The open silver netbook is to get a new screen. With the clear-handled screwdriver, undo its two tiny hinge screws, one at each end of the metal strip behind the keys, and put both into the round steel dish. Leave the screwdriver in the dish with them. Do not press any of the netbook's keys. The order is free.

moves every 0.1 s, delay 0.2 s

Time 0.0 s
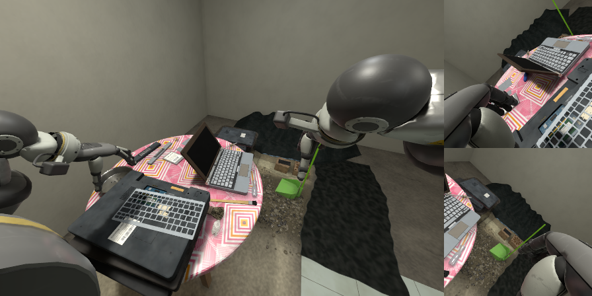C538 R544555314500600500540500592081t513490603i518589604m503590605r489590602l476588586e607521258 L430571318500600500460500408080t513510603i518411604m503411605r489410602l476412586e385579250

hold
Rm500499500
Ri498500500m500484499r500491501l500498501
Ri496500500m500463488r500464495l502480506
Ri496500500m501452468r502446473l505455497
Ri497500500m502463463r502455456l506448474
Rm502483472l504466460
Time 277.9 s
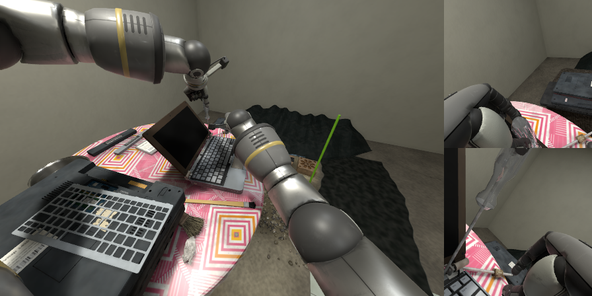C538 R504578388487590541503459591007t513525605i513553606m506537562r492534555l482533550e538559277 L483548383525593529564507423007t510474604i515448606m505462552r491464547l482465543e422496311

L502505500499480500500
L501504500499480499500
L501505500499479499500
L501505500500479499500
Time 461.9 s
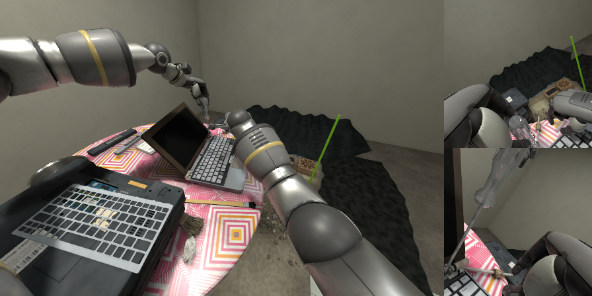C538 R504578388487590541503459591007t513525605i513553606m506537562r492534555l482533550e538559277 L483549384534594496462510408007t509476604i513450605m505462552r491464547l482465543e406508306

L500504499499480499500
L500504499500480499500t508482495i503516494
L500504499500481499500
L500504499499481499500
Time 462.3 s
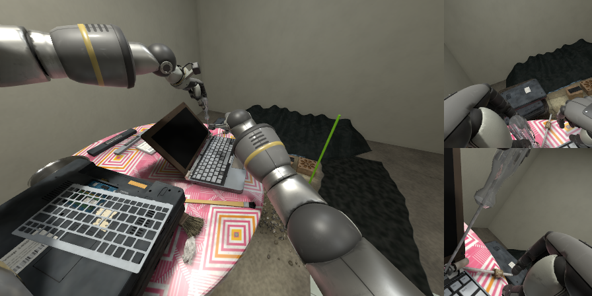C538 R504578388487590541503459591007t513525605i513553606m506537562r492534555l482533550e538559277 L483549384535593506490510401007t509476604i514450605m505462552r491464547l482465543e406504305

L500504499499480499500
L500504499500480499500t509483495i501518493
L501504500500481500500
L501504500499481499500
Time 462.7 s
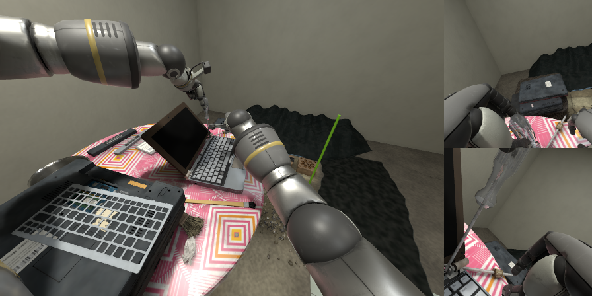C538 R504578388487590541503459591007t513525605i513553606m506537562r492534555l482533550e538559277 L483549383534593515518509402007t510475604i515449606m505462552r491464547l482465543e409501306

L501505499499481499500t510483495
L500504499499480499500
L500504499499480499500t511483495
L501505499500481499500
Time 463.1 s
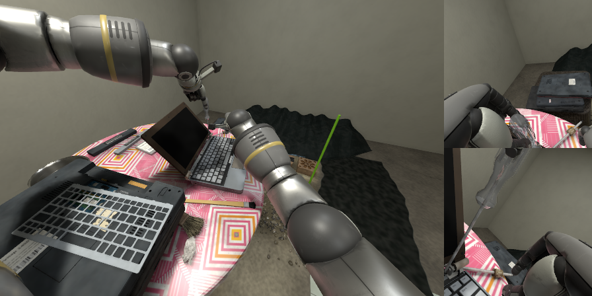C538 R504578388487590541503459591007t513525605i513553606m506537562r492534555l482533550e538559277 L483549383530593523545508411007t510475604i515449606m505462552r491464547l482465543e415498308

L501505499500481500500
L500505500499480500500
L500505500499480499500
L501505499499481499500
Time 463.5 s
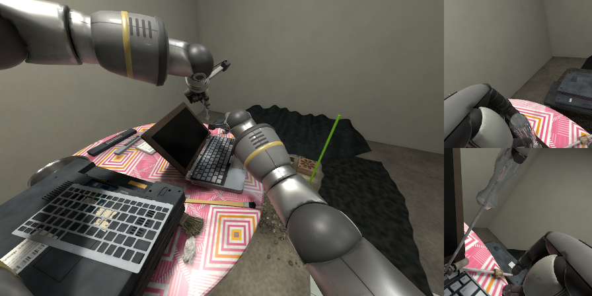C538 R504578388487590541503459591007t513525605i513553606m506537562r492534555l482533550e538559277 L483549383523593530568507427007t512475604i515449606m505462552r491464547l482465543e423496311

L501505500499481499500t510482494
L501505500499480499500
L501505500499480499500
L501505500499481499500
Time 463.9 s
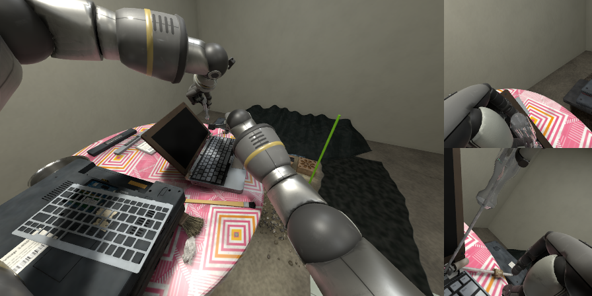C538 R504578388487590541503459591007t513525605i513553606m506537562r492534555l482533550e538559277 L483549383515593535586505449007t513475604i515449606m505462552r491464547l482465543e432495313

L501505500500481499500
L501505500500481500500
L501505500499483500500
L501505500499490499500
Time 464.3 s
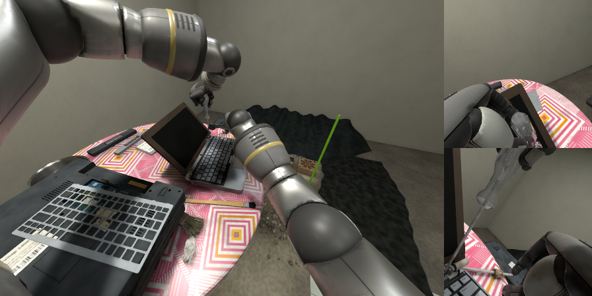C538 R504578388487590541503459591007t513525605i513553606m506537562r492534555l482533550e538559277 L483549383506592538597504475007t514475604i515449606m505462552r491464547l482465543e440496316

hold
L500505501
L500505501500499500500
hold
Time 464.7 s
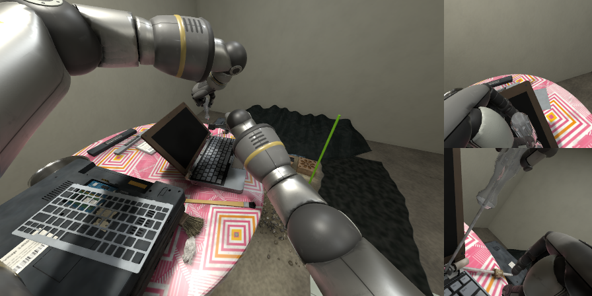C538 R504578388487590541503459591007t513525605i513553606m506537562r492534555l482533550e538559277 L483549383503593537598503483007t515475604i515449606m505462552r491464547l482465543e442499317

Le497513504
hold
L499505502
Lt506483495
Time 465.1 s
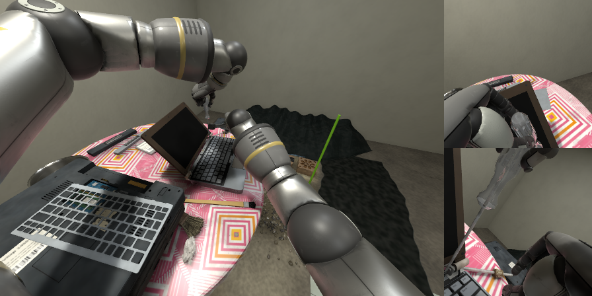C538 R503578388487590541503459591007t513525605i513553606m506537562r492534555l482533550e538559277 L483549382503593538599503483007t515475604i515449606m505462552r491464547l482465543e441502317

hold
hold
hold
hold
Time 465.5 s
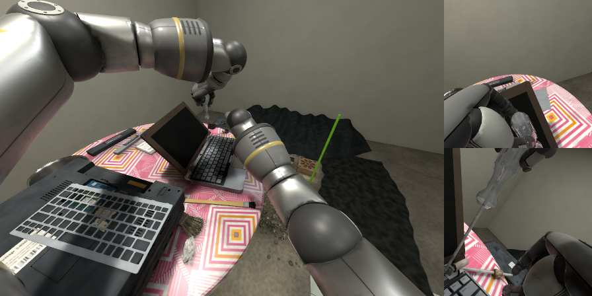C538 R503577388487590541503459591007t513525605i513553606m506537562r492534555l482533550e538559277 L483549383503593538599503483007t515476604i515449606m505462552r491464547l482465543e441502318

hold
L500504501
L500503501
L499502501500506500500
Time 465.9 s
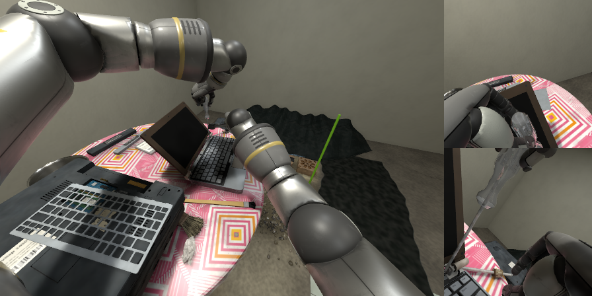C538 R503578388487590541503459591007t513525605i513553606m506537562r492534555l482533550e538559277 L483549383503593538599503483008t515476604i515449606m505462552r491464547l482465543e441502318

L499502501500514500500
L498502501500517500500
L499502501501518501500
L500502501501518501500
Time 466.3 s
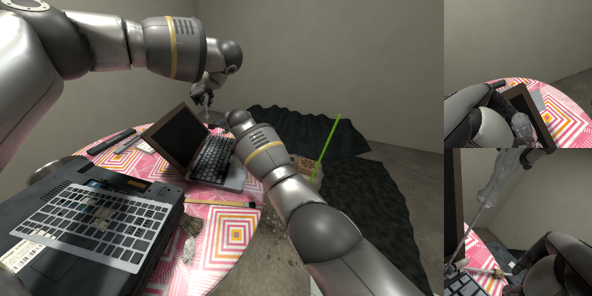C538 R503577388487590541503459591007t513525605i513553606m506537562r492534555l482533550e538559277 L483549383509593536594504467008t515476604i515449606m505462552r491464547l482465543e435501316

L499502501500518500500
L499502501500518500500
L499502501501519501500
L499501501501519501500
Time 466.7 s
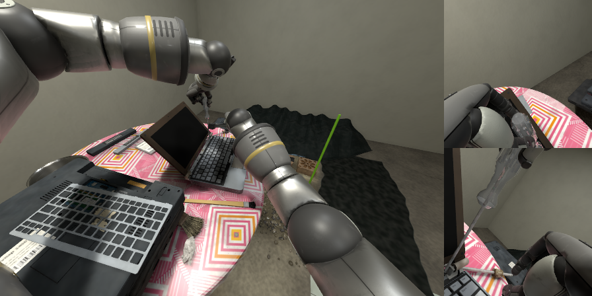C538 R503577388487590541503459591007t513525605i513553606m506537562r492534555l482533550e538559277 L483549383518593533581505442008t515476604i515449606m505462552r491464547l482465543e427501314

L499501501500518500500
L500501501500518500500
L500500500501519500500t499482494i502516494
L500500500501519501500
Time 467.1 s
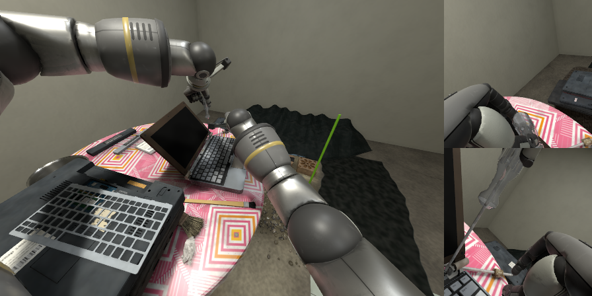C538 R503578388487590541503459591007t513525605i513553606m506537562r492534555l482533550e538559277 L483549383525593528562507422007t521476605i514450605m505462552r491464547l482465543e418502311

L500501501501518501500
L500501501500518500500
L499502501500518500500t498482494
L499502501500519500500
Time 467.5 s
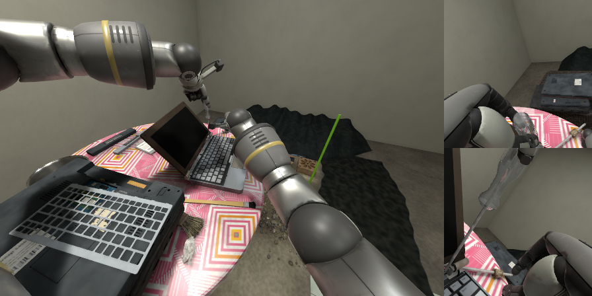C538 R503577388487590541503459591007t513525605i513553606m506537562r492534555l482533550e538559277 L483549383531593521537509408007t519476605i514450605m505462552r491464547l482465543e411504308

L500501501500519501500
L500501501500518501500t497482494
L500502501500518501500
L500501501500518500500
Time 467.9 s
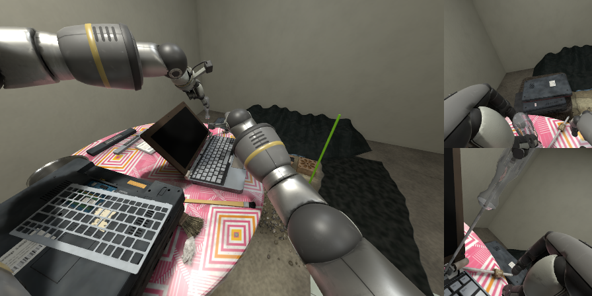C538 R503578388487590541503459591007t513525605i513553606m506537562r492534555l482533550e538559277 L483549383534593512509509401007t518476605i514450605m505462552r491464547l482465543e407506306

L500501501500518500500
L500501502501518501500
L500501501501519501500
L500501501500519501500
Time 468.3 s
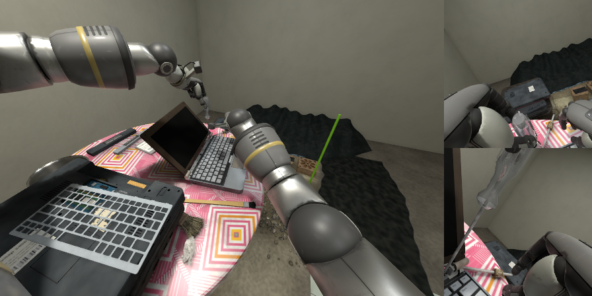C538 R503578388487590541503459591007t513525605i513553606m506537562r492534555l482533550e538559277 L483549383536593503482511402007t517476605i514450606m505462552r491464547l482465543e405508305

L500501501500518501500
L501501501500518501500t498482494i503517493
L501501501501519501500
L501501501501519501500
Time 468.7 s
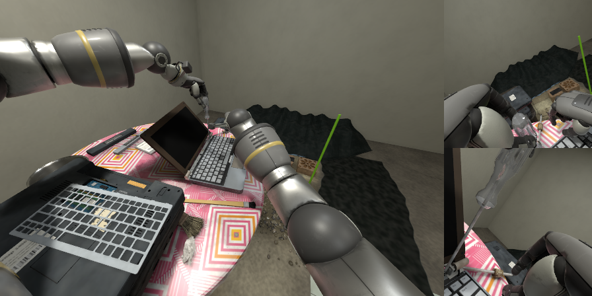C538 R503578388487590541503459591007t513525605i513553606m506537562r492534555l482533550e538559277 L483549383534594494455510411007t516476605i514449606m505462552r491464547l482465543e406511307

L501501501501519501500
L501502501501519501500
L501501501500518501500
L500501501500518501500t503483494i500518492
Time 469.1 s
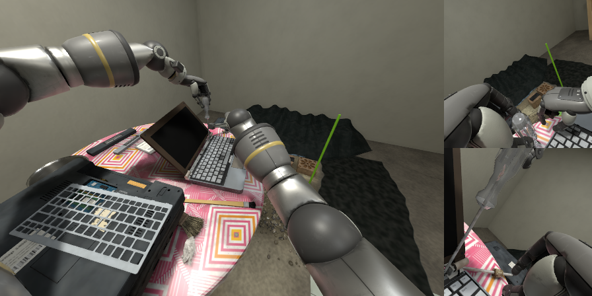C538 R503578388487590541503459591007t513525605i513553606m506537562r492534555l482533550e538559277 L483549383530594486431511428007t513475604i517449606m505462552r491464547l482465543e410514310

L501501501501519501500
L501501500501519501500
L501501500501518501500i496519491
L501501501501518501500t504484495
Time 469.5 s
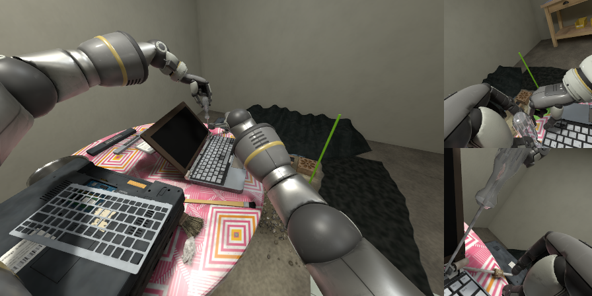C538 R503578388487590541503459591007t513525605i513553606m506537562r492534555l482533550e538559277 L483549383523595478414510450006t513475604i521450606m505462552r491464547l482465543e417516314

L502500501501518501500
L502501500500518501500t506484495i494520491
L501501500500518501500
L501501500500512500500t507483494
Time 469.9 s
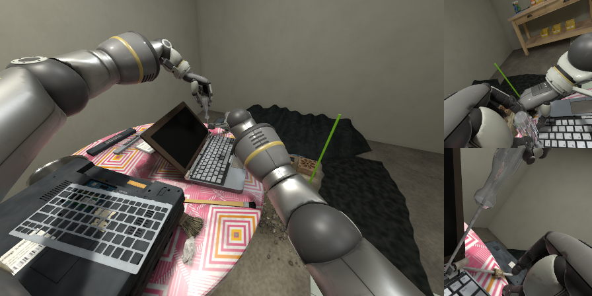C538 R503578388487590541503459591007t513525605i513553606m506537562r492534555l482533550e538559277 L484549383515595474403509476006t514475604i521450606m505462552r491464547l482465543e430517319

L500502500500505500500t504482494i501516493
Lt500482494i502514494
hold
Lt498481494
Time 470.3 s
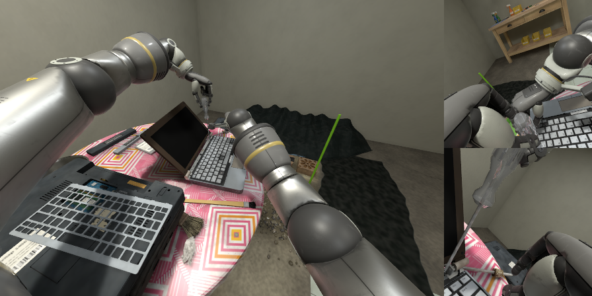C538 R503578388487590541503459591007t513525605i513553606m506537562r492534555l482533550e538559277 L484549383512595473401509487007t520476605i513451605m505462552r491464547l482465543e438518320

L500501500
L501502500501499501500
L501503500500493501500t498481494
L499503501500486500500
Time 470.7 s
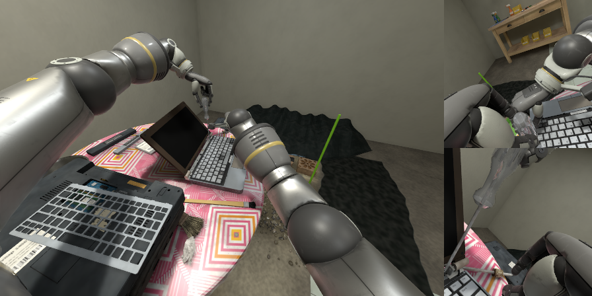C538 R503578388487590541503459591007t513525605i513553606m506537562r492534555l482533550e538559277 L484549383512596473401509487007t519476605i513450605m505462552r491464547l482465543e437517320

L498503501500482500500t497482494i503516494
L498503500499481499500
L499503500499481499500
L498504500499481499500
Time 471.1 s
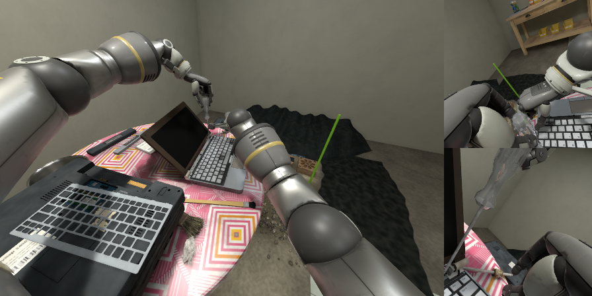C538 R503578388487590541503459591007t513525605i513553606m506537562r492534555l482533550e538559277 L484549383519595476407509464007t517476605i513450605m505462552r491464547l482465543e424517317

L499504500500481499500t498483494
L499504500500481499500
L499504499499481499500
L499504499499481499500
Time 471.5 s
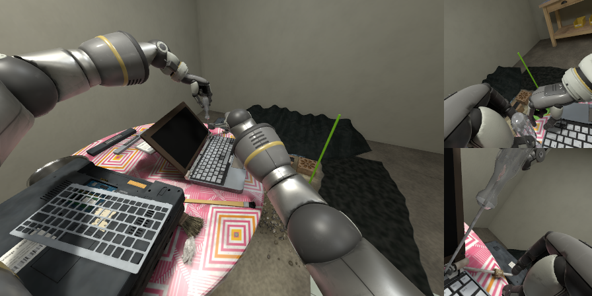C538 R503578388487590541503459591007t513525605i513553606m506537562r492534555l482533550e538559277 L484549384526595482421510440007t514475604i514449605m505462552r491464547l482465543e413515312

L499504500499481499500
L499504500499481499500
L499504499499480499500
L500505499500481500500t504483494
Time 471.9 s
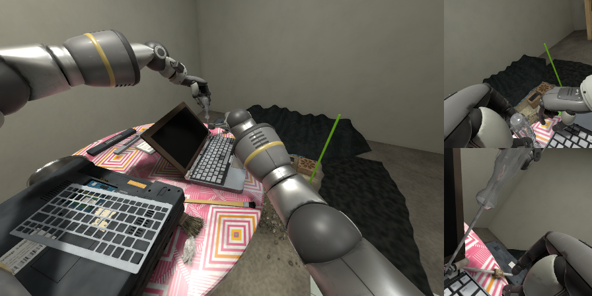C538 R503578388487590541503459591007t513525605i513553606m506537562r492534555l482533550e538559277 L483549384532594489441511420007t512475604i514449605m505462552r491464547l482465543e408512308

L500504499500481500500
L499504499499481499500
L499505499499481498500
L500505499499481499500
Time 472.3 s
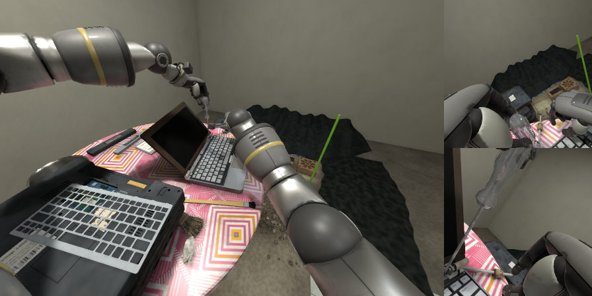C538 R503578388487590541503459591007t513525605i513553606m506537562r492534555l482533550e538559277 L483549383534594498466511406007t511475604i514449605m505462552r491464547l482465543e405507306

L500504499499481499500t506483495
L500505500499481499500
L500505500499481499500
L501505499499480500500
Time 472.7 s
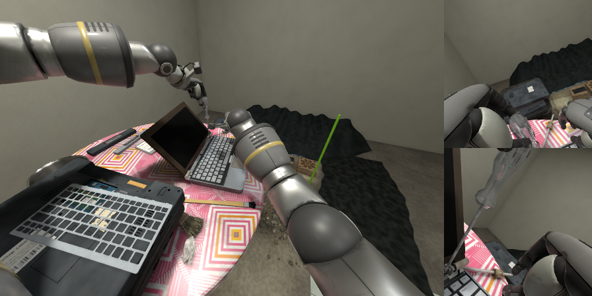C538 R503578388487590541503459591007t513525605i513553606m506537562r492534555l482533550e538559277 L483549383535593507494510401007t511475604i514449605m505462552r491464547l482465543e407503305

L500505499499480500500t508483495
L500505499500481499500
L500504499500481499500
L501505499499481499500
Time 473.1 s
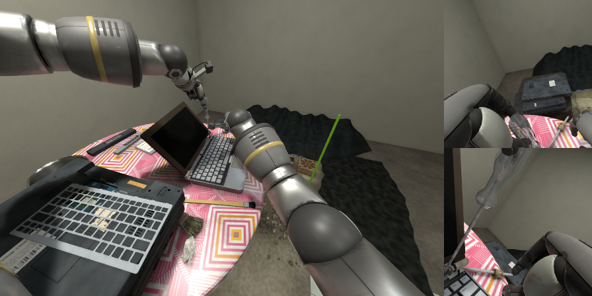C538 R503578388487590541503459591007t513525605i513553606m506537562r492534555l482533550e538559277 L483549383533593517522510403007t511475604i514449605m505462552r491464547l482465543e410500306

L501505499499480499500
L500505499499480499500
L501505500499481499500t509482494
L501505500499481499500
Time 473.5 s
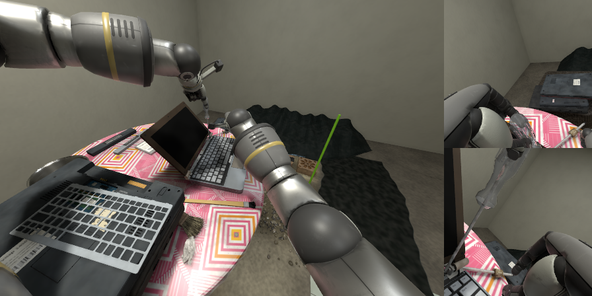C538 R503578388487590541503459591007t513525605i513553606m506537562r492534555l482533550e538559277 L483549383529592525549508413007t511475604i514449605m505462552r491464547l482465543e416497308

L501505499499481499500
L500505499499480500500
L501504499499480500500
L501504500499481499500
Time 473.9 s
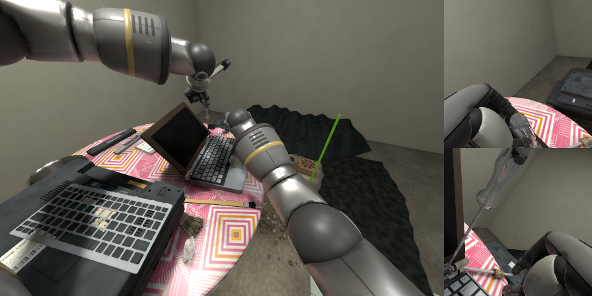C538 R503578388487590541503459591007t513525605i513553606m506537562r492534555l482533550e538559277 L483549383522592531571507430007t512475604i514449605m505462552r491464547l482465543e425495311

L501505500499481499500t510483495
L501505499499481499500
L501505499499481499500
L501505500499480499500
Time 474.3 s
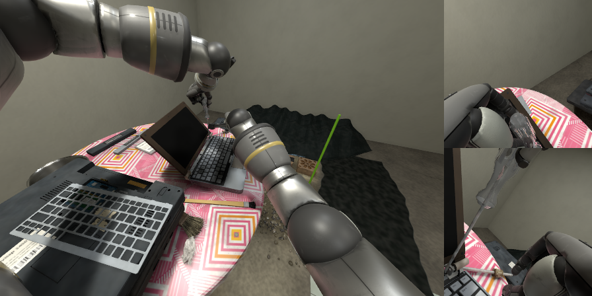C538 R503577388487590541503459591007t513525605i513553606m506537562r492534555l482533550e538559277 L483549383514592536588505453007t513475604i514449605m505462552r491464547l482465543e433494313

L502505500499480499500
L502505500499481500500
L500505500499487500500
hold
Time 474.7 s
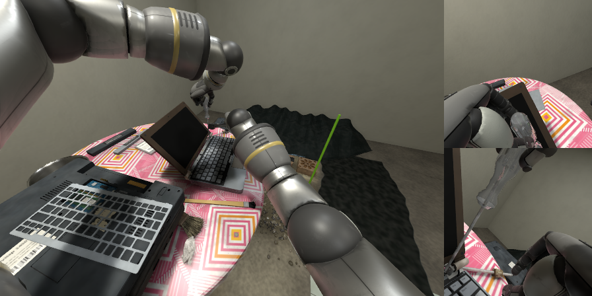C538 R503577388487590541503459591007t513525605i513553606m506537562r492534555l482533550e538559277 L484549382504593538598504479007t514476604i514449605m505462552r491464547l482465543e441498316

hold
hold
Le497513504
L500505501
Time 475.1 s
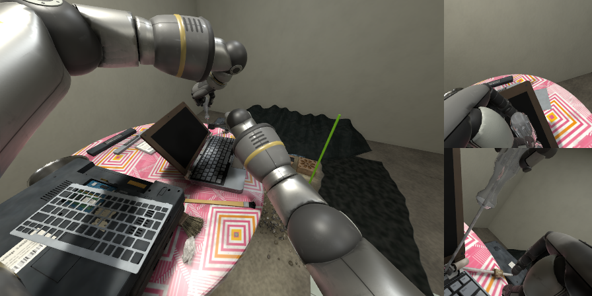C538 R503577388487590541503459591007t513525605i513553606m506537562r492534555l482533550e538559277 L483549382503593538599504484007t514475604i514449605m505462552r491464547l482465543e442499317

hold
hold
hold
hold
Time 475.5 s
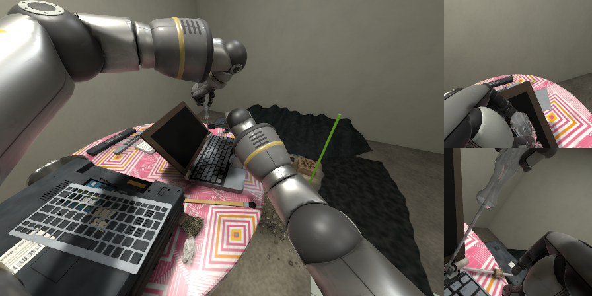C538 R503577388487590541503459591007t513525605i513553606m506537562r492534555l482533550e538559277 L483549382503593538599504484007t515475604i514449605m505462552r491464547l482465543e441502318

hold
hold
hold
hold
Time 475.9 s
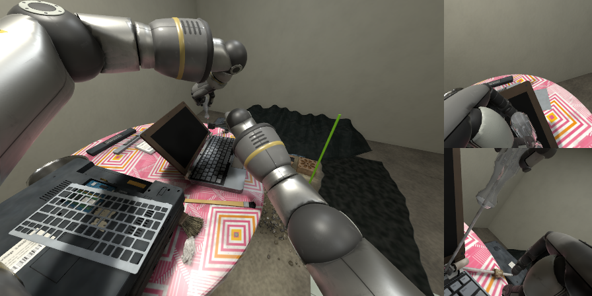C538 R503577388487590541503459591007t513525605i513553606m506537562r492534555l482533550e538559277 L483549382503593538599504484007t515475604i514449605m505462552r491464547l482465543e441502318

hold
L500504501
L500503501500500499500
L500503501500506499500t506483494
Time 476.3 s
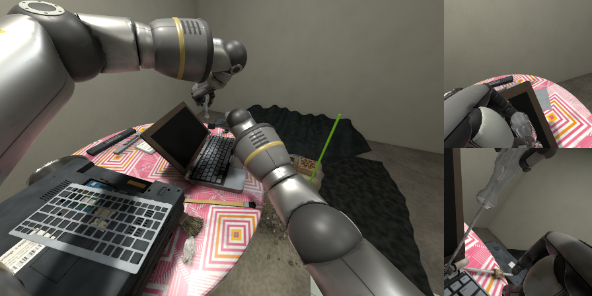C538 R503577388487590541503459591007t513525605i513553606m506537562r492534555l482533550e538559277 L483549382503593537599504484007t515475604i514449605m505462552r491464547l482465543e441502318

L500502501500513500500
L499502501500517501500
L499502501501519501500
L499502500501519500500
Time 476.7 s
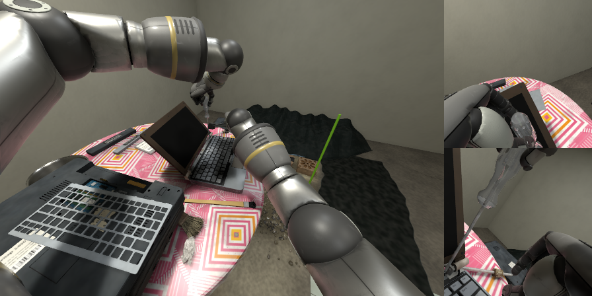C538 R503577388487590541503459591007t513525605i513553606m506537562r492534555l482533550e538559277 L483549383509593537594504467007t514475604i514449605m505462552r491464547l482465543e436501316

L499502500500518500500
L499501501500518501500
L499501501500519501500
L499501501501519500500t501482495
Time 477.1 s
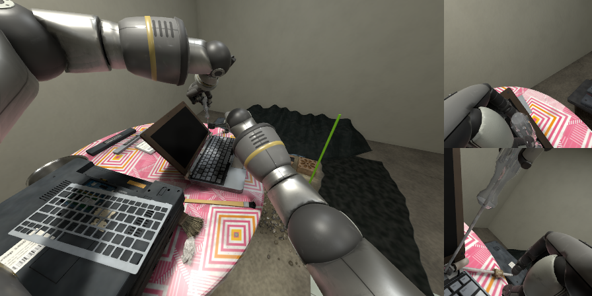C538 R503577388487590541503459591007t513525605i513553606m506537562r492534555l482533550e538559277 L483549383517593534581506442007t518476604i514449605m505462552r491464547l482465543e427501314

L500500500501518500500
L500500500500518501500t497482494i502515494
L500501501500519501500
L499501501501519500500
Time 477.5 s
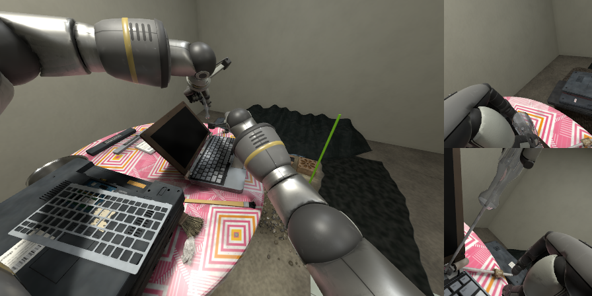C538 R503577388487590541503459591007t513525605i513553606m506537562r492534555l482533550e538559277 L483549383525593528562507422007t519476605i513450605m505462552r491464547l482465543e418502311

L500501501501518500500
L500502501500518501500
L500501501500518501500
L499501501500518500500t498483494i503517493
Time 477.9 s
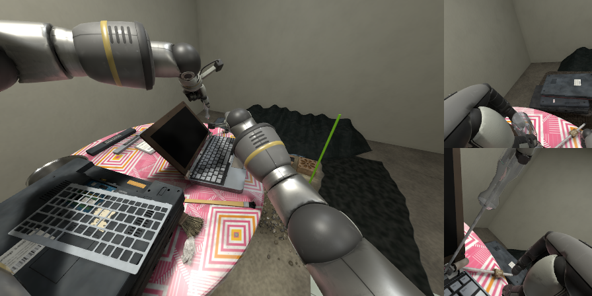C538 R503577388487590541503459591007t513525605i513553606m506537562r492534555l482533550e538559277 L483549383531593521537509407007t518475604i513450605m505462552r491464547l482465543e411504308

L500501502500518500500
L500501502500519501500
L500501501500519501500t497482494i503516494
L499501501501518501500
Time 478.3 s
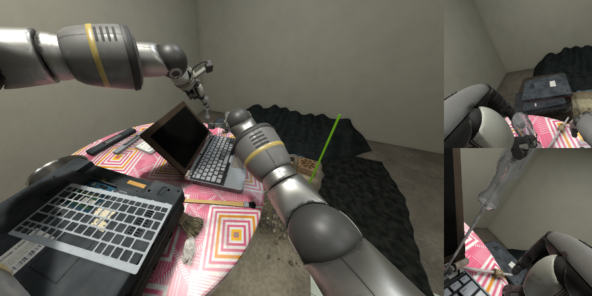C538 R503577388487590541503459591007t513525605i513553606m506537562r492534555l482533550e538559277 L483549383535593512509510401007t517476604i513450605m505462552r491464547l482465543e407506306

L500502501501518501500
L500502501500518501500
L500502501500519501500
L500501501500519501500
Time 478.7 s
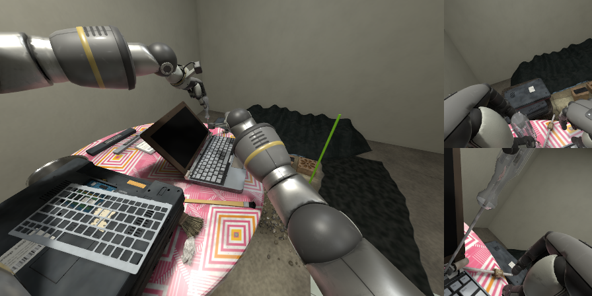C538 R503577388487590541503459591007t513525605i513553606m506537562r492534555l482533550e538559277 L483549383535593503481510402007t515476604i514449605m505462552r491464547l482465543e405508305

L500501501500518501500
L501501501501518501500
L501501501501519501500
L501502501500519501500
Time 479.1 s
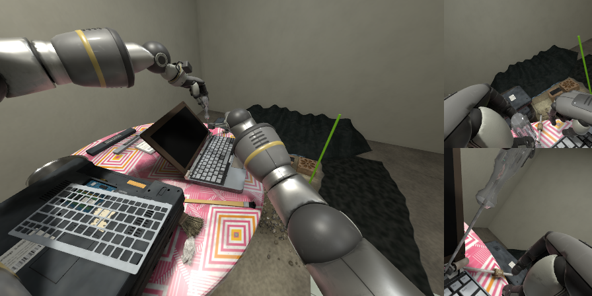C538 R503577388487590541503459591007t513525605i513553606m506537562r492534555l482533550e538559277 L483548383534594494455511411007t514476604i514449605m505462552r491464547l482465543e405511307

L501502501500519501500
L501501501501519501500
L501501501501518501500
L501501501501518501500
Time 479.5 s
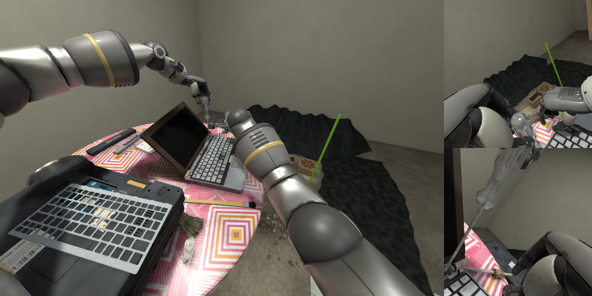C538 R503577388487590541503459591007t513525605i513553606m506537562r492534555l482533550e538559277 L484548383530594486431511428007t514475604i514449605m505462552r491464547l482465543e410514310

L501502500501519501500
L501502500501519501500
L501501501500518502500
L501501501500518502500
